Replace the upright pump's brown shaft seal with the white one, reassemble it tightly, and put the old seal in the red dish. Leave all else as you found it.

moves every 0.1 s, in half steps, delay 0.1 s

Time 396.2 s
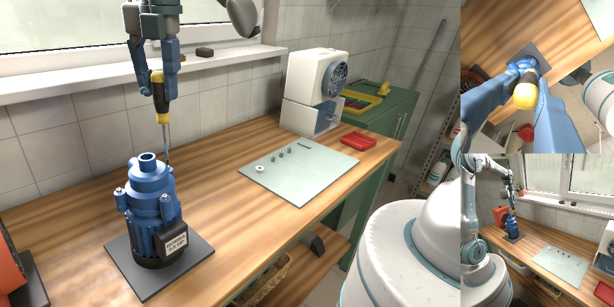C529 R470542376500600500598500480028e558454345

R503502497
R503508497
R503508497
hold
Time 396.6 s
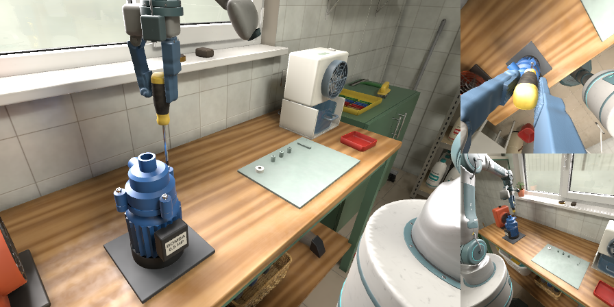C529 R470543376500600500598500480028e558454345

hold
hold
R501500496500516500500
R500500494500532500500
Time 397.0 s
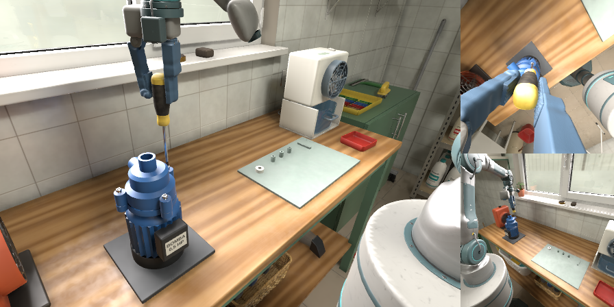C529 R470543376500600500598500480028e558454345

R500500494500540500500
R500500494498540501500
R500500494498540501500
R500498494501540502500
